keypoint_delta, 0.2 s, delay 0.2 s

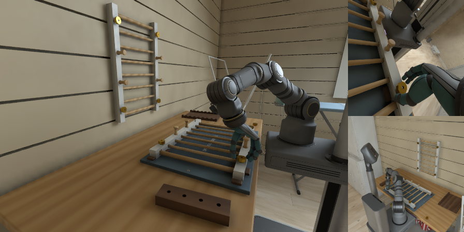R 209 246 477, -13 99 -1, 99 13 3, 36, tips 12 15 104, 20 63 105, 5 64 105. Base. Camera 309, 0 24 97, 100 0 0

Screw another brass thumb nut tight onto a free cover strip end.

R497503506513499452498500520t500500500i500499500 B500500500
